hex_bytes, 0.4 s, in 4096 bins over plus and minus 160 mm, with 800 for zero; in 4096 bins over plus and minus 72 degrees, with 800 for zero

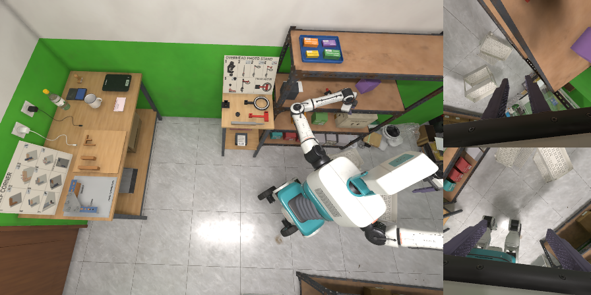R 1006 1077 216, 0 100 0, 51 0 -86, 128. L 930 1245 743, 60 80 5, 40 -35 84, 36. Base. Camera 1425, 1 94 35, 100 -1 0

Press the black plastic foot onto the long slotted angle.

800800800800800800000B509ED7EA7C17C748DB89800800800
